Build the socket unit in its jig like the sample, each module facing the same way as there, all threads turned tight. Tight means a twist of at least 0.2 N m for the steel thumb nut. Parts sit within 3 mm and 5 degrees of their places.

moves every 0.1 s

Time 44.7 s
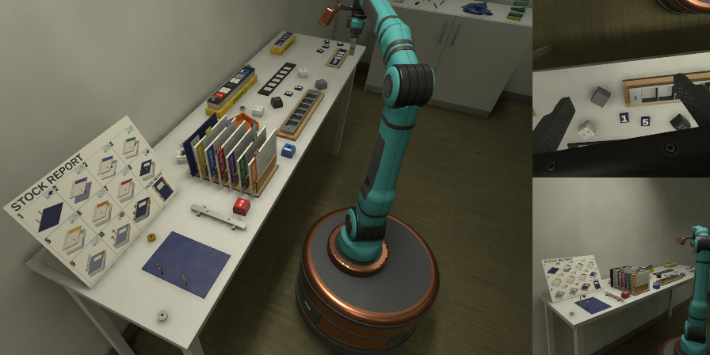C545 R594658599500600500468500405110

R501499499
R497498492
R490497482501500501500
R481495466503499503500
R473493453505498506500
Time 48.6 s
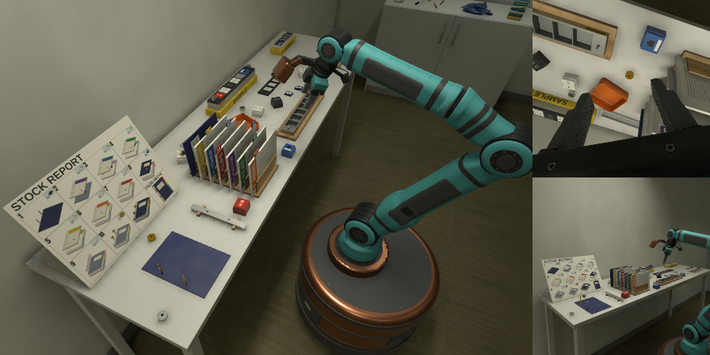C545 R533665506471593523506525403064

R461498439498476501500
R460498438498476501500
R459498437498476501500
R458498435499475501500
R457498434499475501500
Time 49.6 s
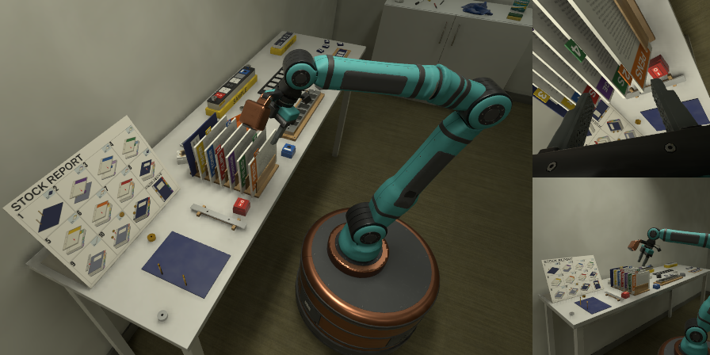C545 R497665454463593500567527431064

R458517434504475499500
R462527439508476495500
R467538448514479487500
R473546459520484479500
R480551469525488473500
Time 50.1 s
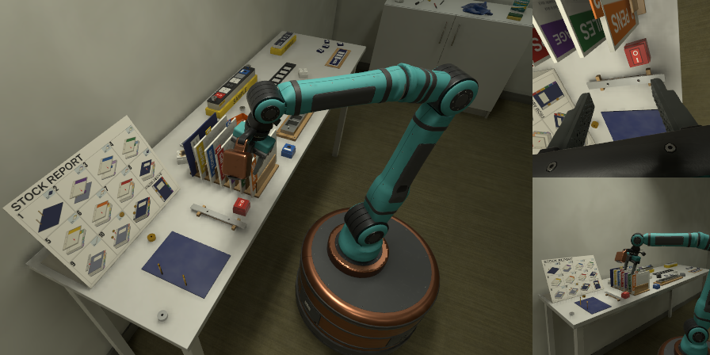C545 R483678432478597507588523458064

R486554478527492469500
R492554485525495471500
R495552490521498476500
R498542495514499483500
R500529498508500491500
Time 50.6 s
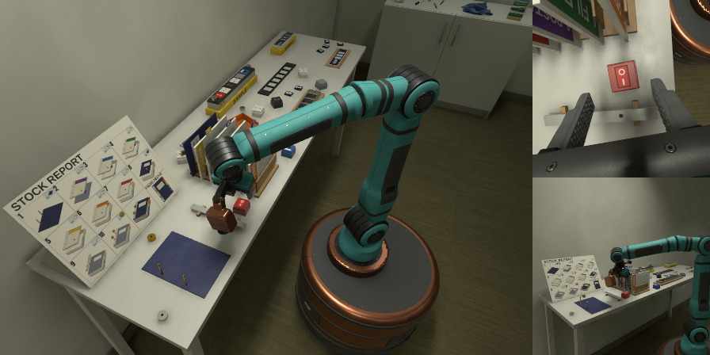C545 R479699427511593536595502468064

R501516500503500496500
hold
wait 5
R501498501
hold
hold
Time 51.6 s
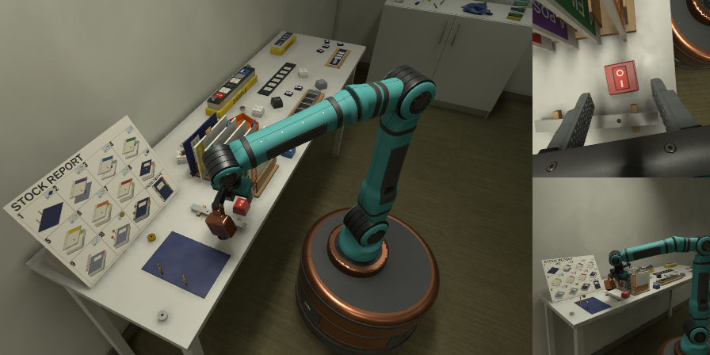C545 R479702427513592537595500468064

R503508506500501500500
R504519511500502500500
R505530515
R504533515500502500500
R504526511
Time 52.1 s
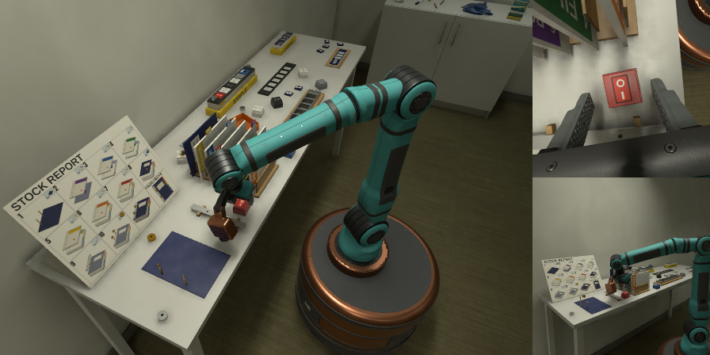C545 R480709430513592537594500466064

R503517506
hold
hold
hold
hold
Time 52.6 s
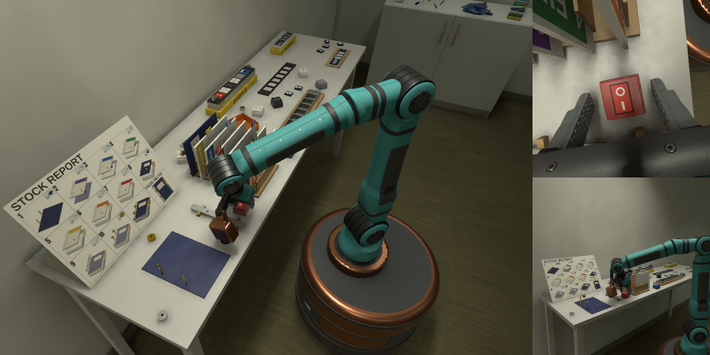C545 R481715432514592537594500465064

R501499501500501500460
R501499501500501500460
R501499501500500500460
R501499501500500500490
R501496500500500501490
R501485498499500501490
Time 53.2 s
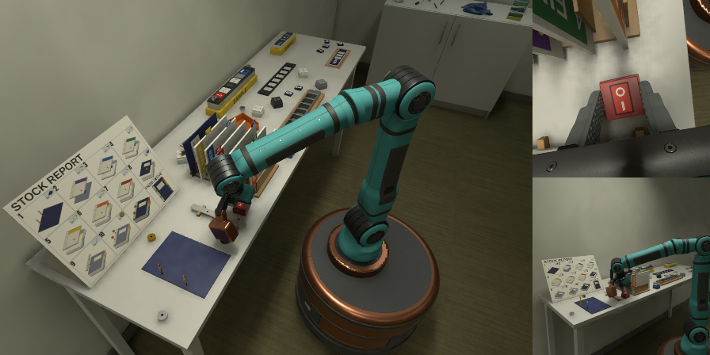C545 R480715432514592537594500465040

R501470495497500503500
R501453493490500510500
R501442492483501519500
R502437494475503527500
R502436496471505532500
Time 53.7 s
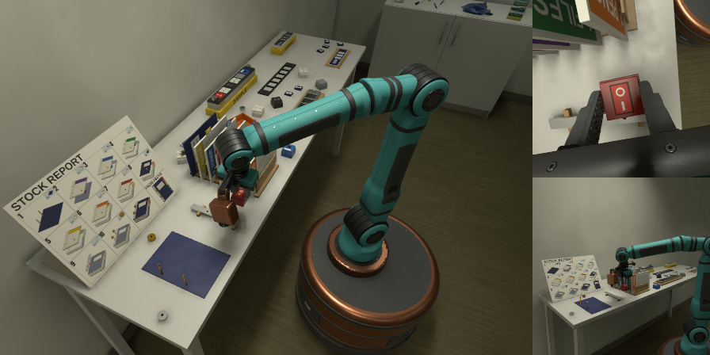C545 R480698429498598522592510463040

R503434499470508532500
R504430502472511529500
R507427510479516521500
R510426518485520511500
R515432532491523504500
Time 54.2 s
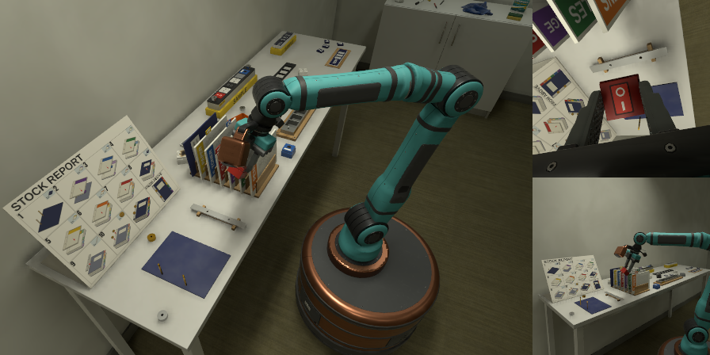C545 R482670431464593492577525441040

R520441545494524500500
R525457559496525499500
R529472568497525499500
R530487574498526499500
R530497577499526500500
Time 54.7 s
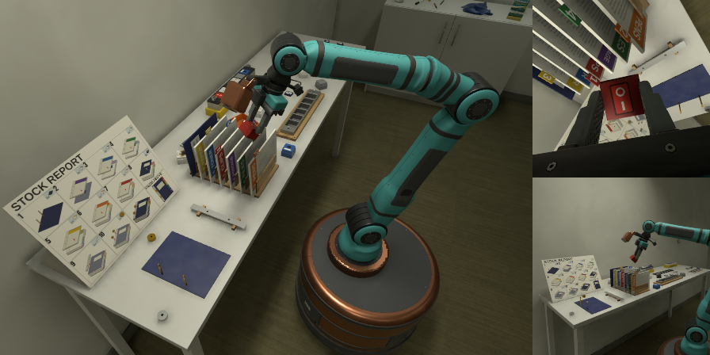C545 R491653451462592497555520419040

R530506577499526500500
R531512577500526499500
R531518576500526499500
R531523575500526499500
R530528573500526500500
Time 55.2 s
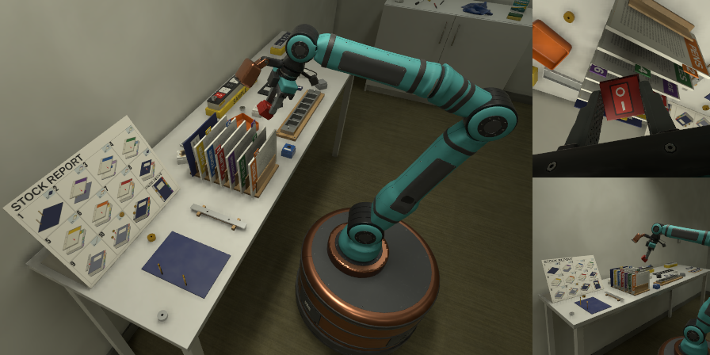C545 R504657485464593509518517403040

R530533571500526500500
R529538569500526500500
R528543566499526500500
R528546564498525496500
R527547561495524490500
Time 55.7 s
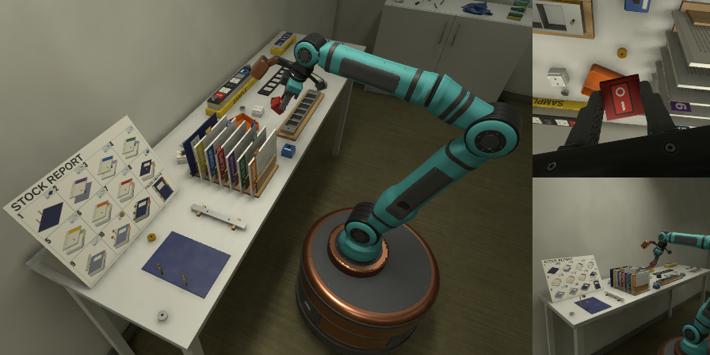C545 R516672513469593519482514403040

R525545556490521479500
R522543550484518470500
R519540546480514463500
R518539543478511460500
R518540541479508464500
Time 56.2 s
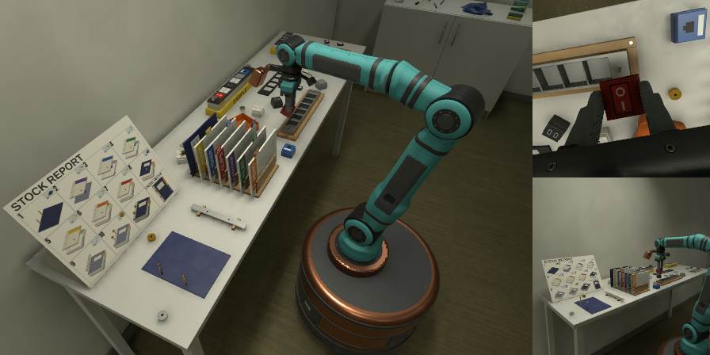C545 R525690533510600501462505408040

R517540537482506470500
R514535527488504481500
R508526515
R504517505498500496500
R502510501
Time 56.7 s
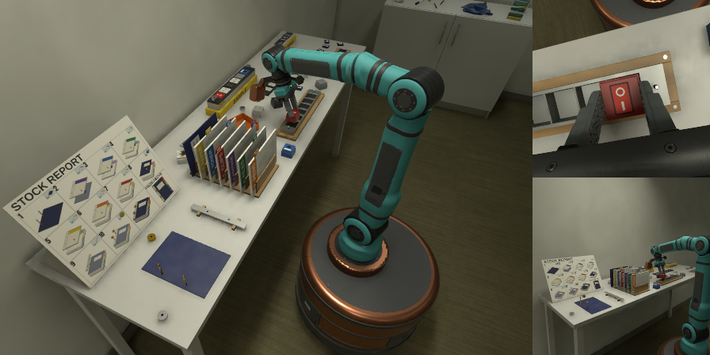C545 R530703544535592483457500410040

hold
hold
hold
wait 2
R500499498
hold
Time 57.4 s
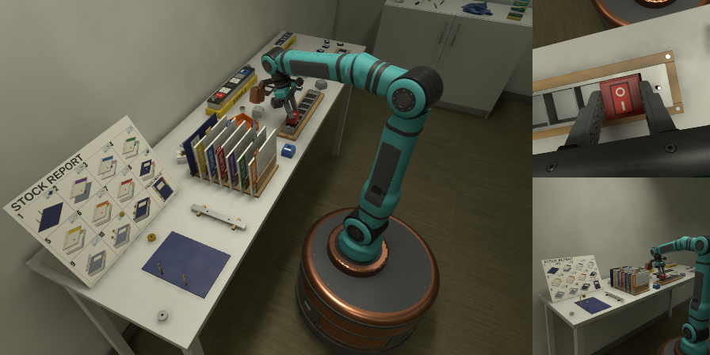C545 R530705544536592484457500410040

R500499497
hold
hold
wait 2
R500502499
R500505499499500500500
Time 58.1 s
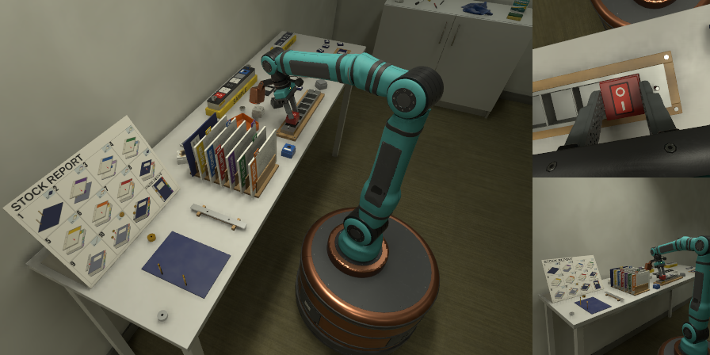C545 R530705543536592484457500410040

R500506499
R501506499
R501506499
R501506499
hold
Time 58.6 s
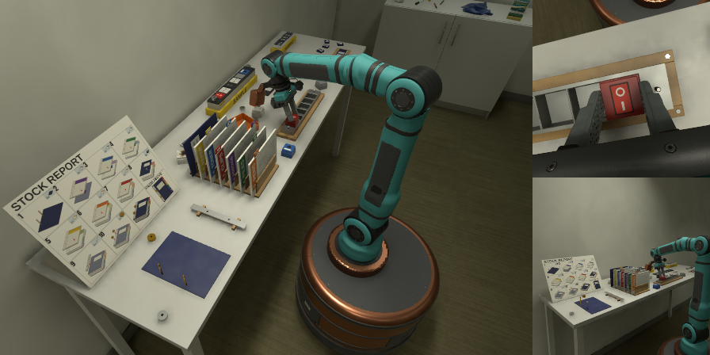C545 R530707543536592483457499410040

hold
hold
hold
R500503499
R500508499
R501511499
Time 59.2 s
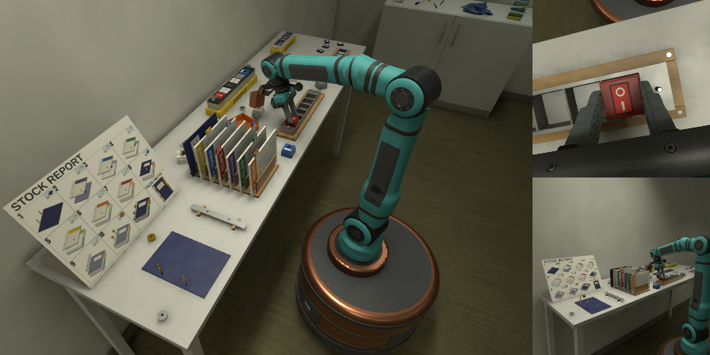C545 R530710543536592483457499410040

R501511499
R501509499
R500507499
hold
hold
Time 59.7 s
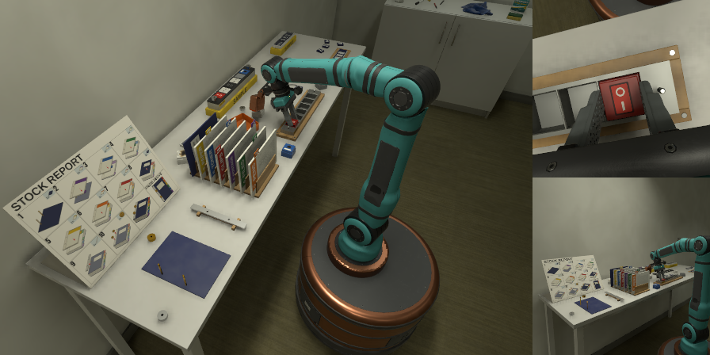C545 R530714543536592483457500410040

hold
R501500499500500500511
hold
hold
hold
R501496499
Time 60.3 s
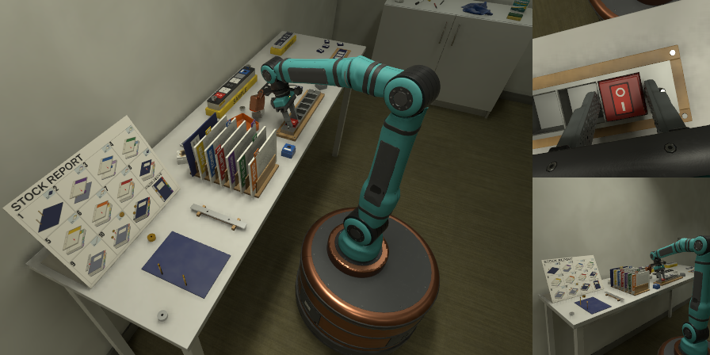C545 R530714543536592483457500410051

R500486500
R499475501502500502500
R491468508506499511500
R481467516511498521500
R471474525516496531500
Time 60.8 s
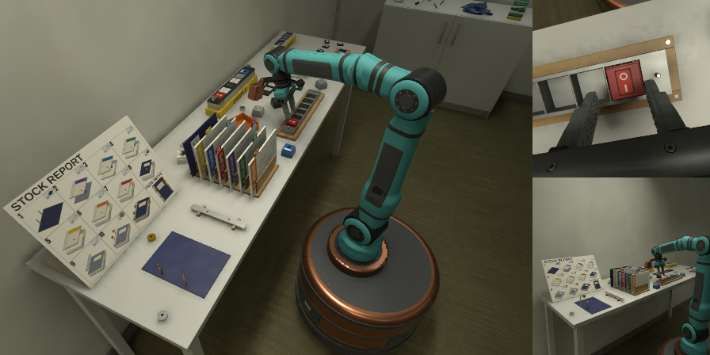C545 R526704547523597490459501409051

R463482531518495537513
R456491537517495540500
R452497541515495540500
R453502541512495535500
R459505537509496527500
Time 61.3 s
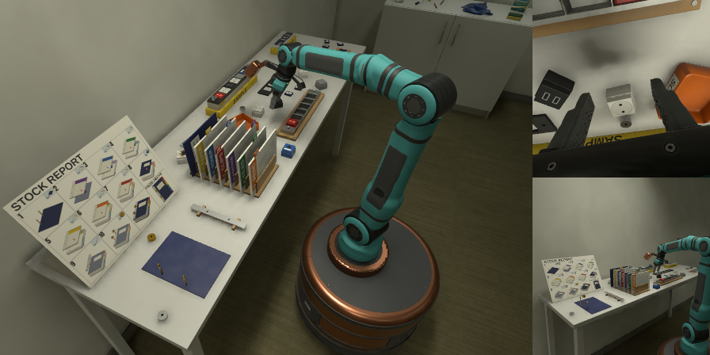C545 R508702562472595511465501406064

R471505526505498517500
R482504516503499509500
hold
R497500502
hold
hold
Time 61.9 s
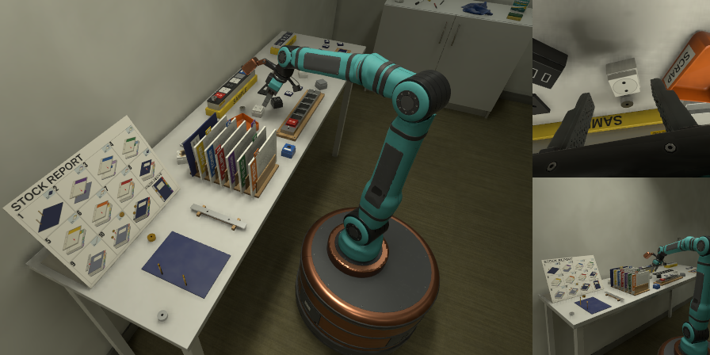C545 R502703568462591514466500406064

R494503501
R488507503
R480514505
R477520506500499500500
R478524506
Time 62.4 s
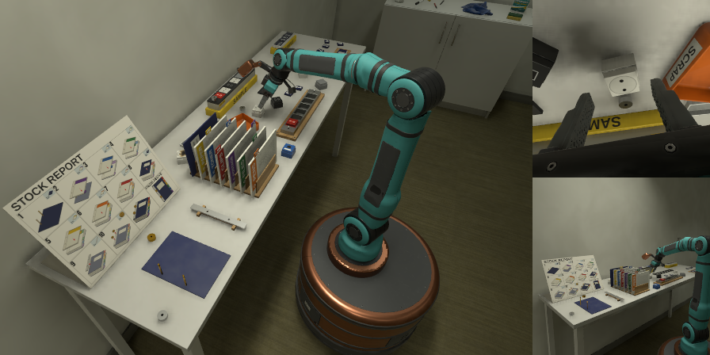C545 R497707570462591514466500406064

R482524505
R488518503
R494511501
R498505500500500501500
hold
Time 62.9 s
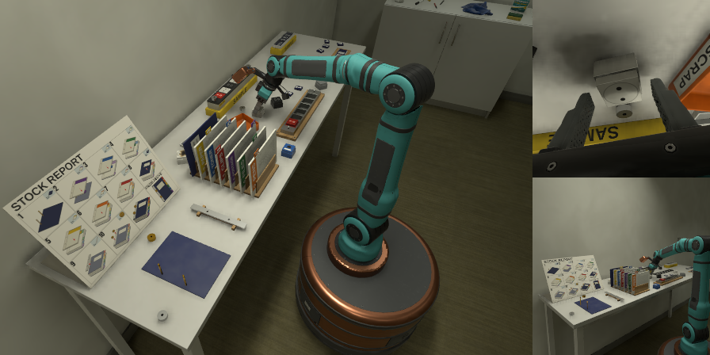C545 R492715572461591514467500406064

hold
hold
hold
R501498499500500500460
R501498499500500500460
R501498499500500500460
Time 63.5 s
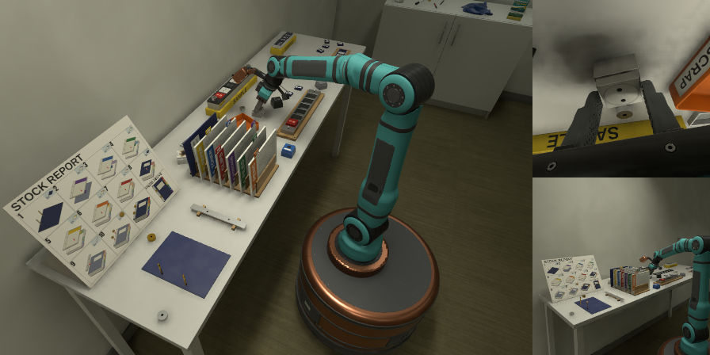C545 R492715572461591513467500406040

R500499499500500500490
R501491498500501500490
R503477498500502499490
R510462496500510498500
R519452493499524497500
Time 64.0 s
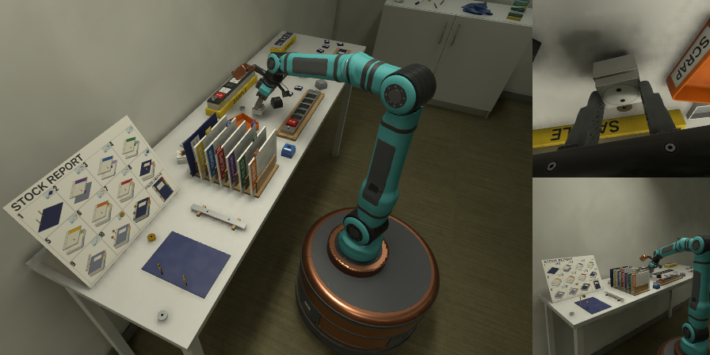C545 R492710571462592514464500407040

R528452489497537497500
R534458486496546499500
R539467485495550501500
R543477484494552503500
R547486483494552504500
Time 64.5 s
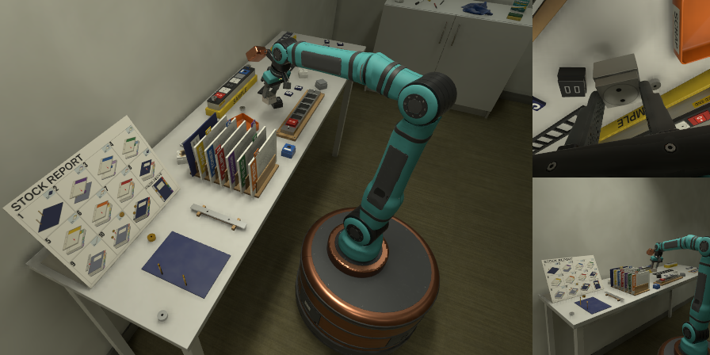C545 R506694566476593527417495445040

R549494483495552503500
R549500483497553500500
R548505483500553496500
R547513483504549493500
R544523484507543490500
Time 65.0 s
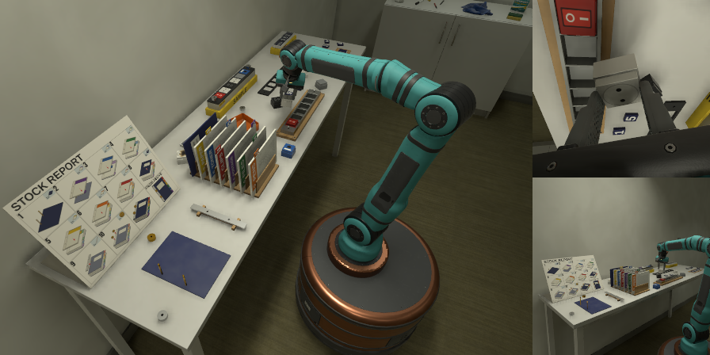C545 R523694560496594533401492509040

R536528487507531490500
R522527492504518493500
R511521496
R504514498
hold
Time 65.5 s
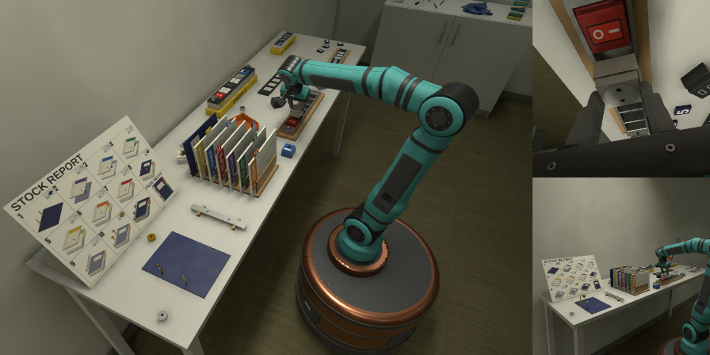C545 R534704556517591537409500542040

hold
hold
hold
R501502499
R501505500
R501507500
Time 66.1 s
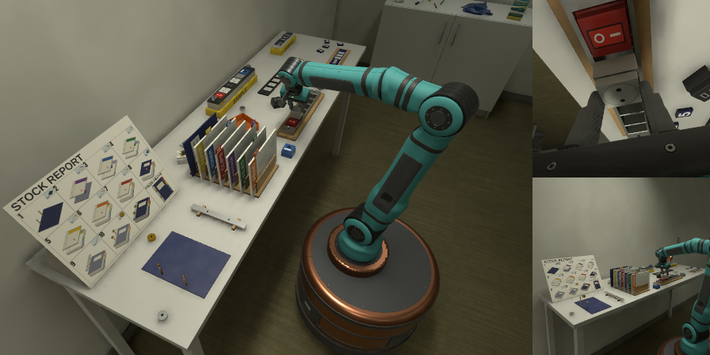C545 R534706556517591537409500542040

R501507500
R501506499
R501505499
R501503499
hold
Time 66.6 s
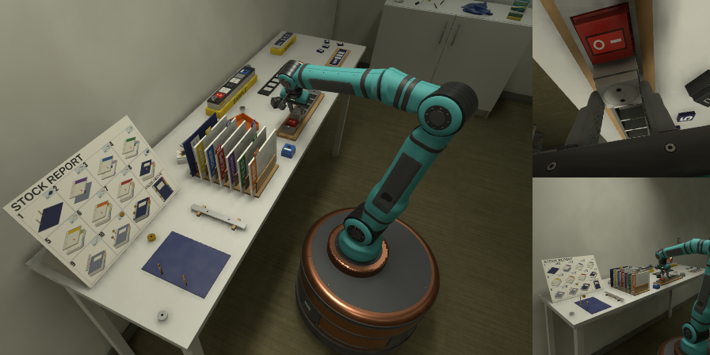C545 R534708556517591537409500542040

hold
hold
hold
R501504499
R501508499
R501511499
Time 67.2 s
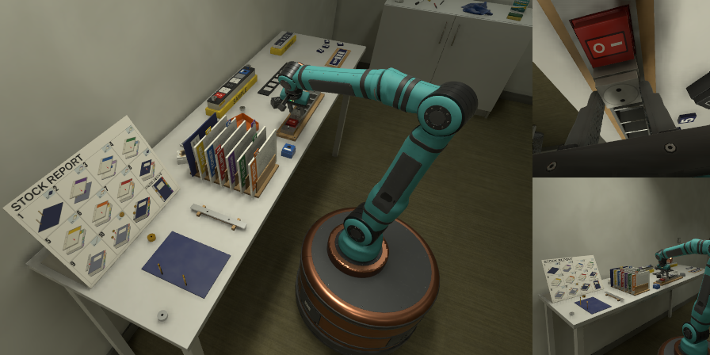C545 R534710556517591537409500542040

R501511499
R501509499
R501507499
hold
hold
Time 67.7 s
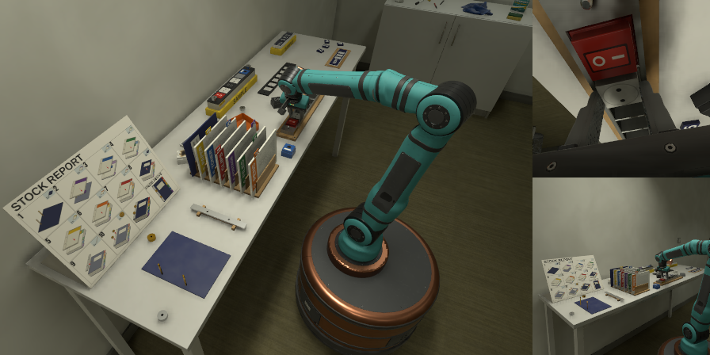C545 R534714556517591537409500542040

hold
R501501499500500500511
hold
hold
hold
R501494499
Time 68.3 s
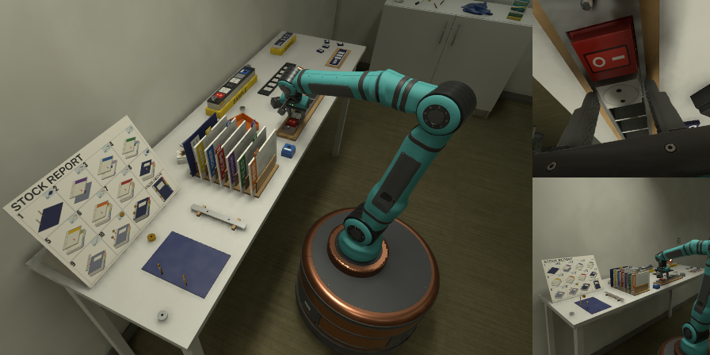C545 R534714556517591537409500542051

R501482499
R499471492498500503500
R497465479494499509500
R494467463489498517500
R492474448485497523500
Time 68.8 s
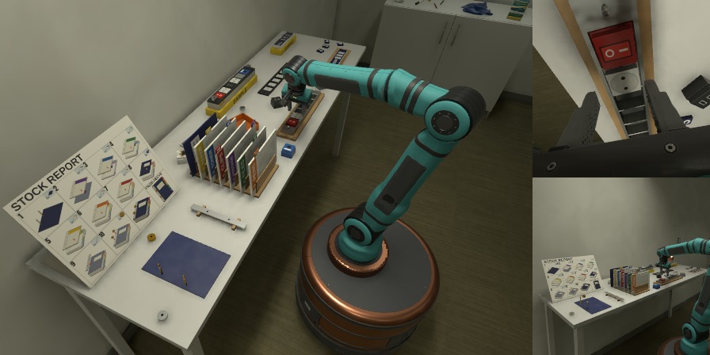C545 R533704550509594532409495542051

R489482436481497524500
R488490429476497520500
R487496428470497513513
R488501432463497507500
R489503439462497503500
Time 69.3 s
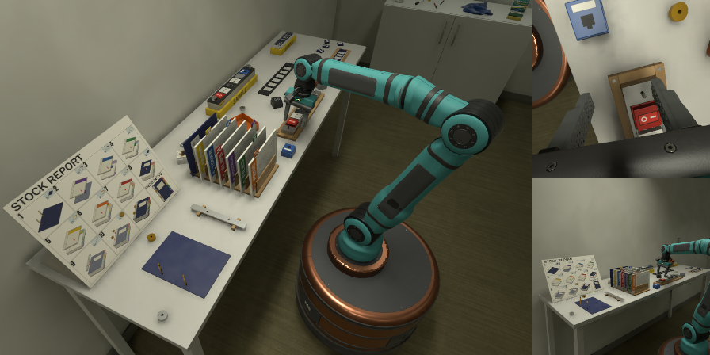C545 R528700523484599499411486543064

R490505446465497501500
R493504457474497500500
R496503471484498500500
R498502483
hold
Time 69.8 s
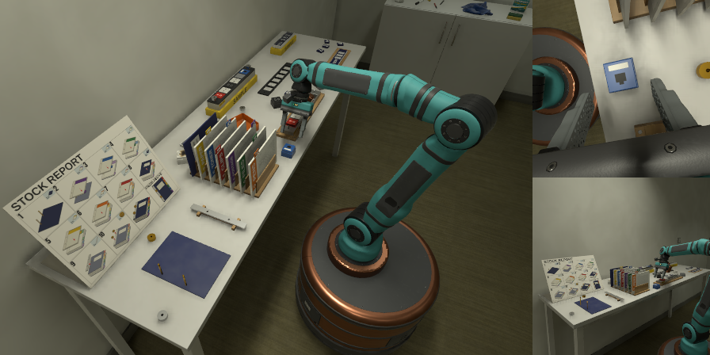C545 R525702507483592465409499542064

hold
hold
hold
R499509496
R496520491
R494530488
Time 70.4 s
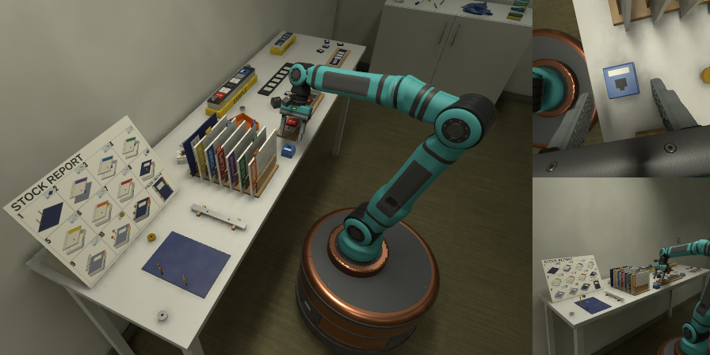C545 R524705506483592465409499542064

R495534487499501500500
R496527491
R498517494
R500507497
hold
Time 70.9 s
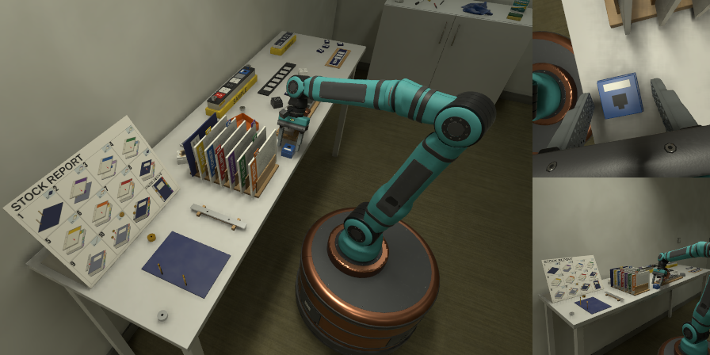C545 R522715502483592464410500543064

R501500500
hold
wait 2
R501499500500500500460
R501499499500500500460
R501499499500500500460
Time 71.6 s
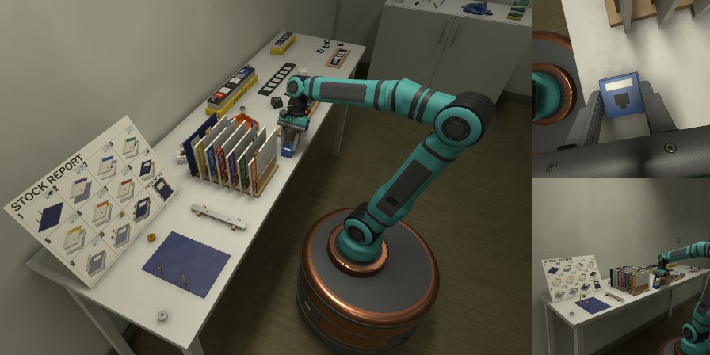C545 R522715502483592464410500543040

R501499499500500500460
R501497500
R501485502501500500500
R502470506504501500500
R506456517513507502500
R510449529523514504500
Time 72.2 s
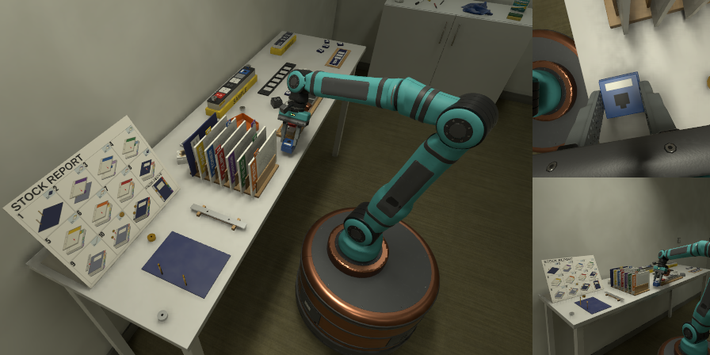C545 R523708504482593469411498545040

R515455541532522506500
R517464551535528507500
R519476560531533507500
R521483568523537506500
R523490573513539506500
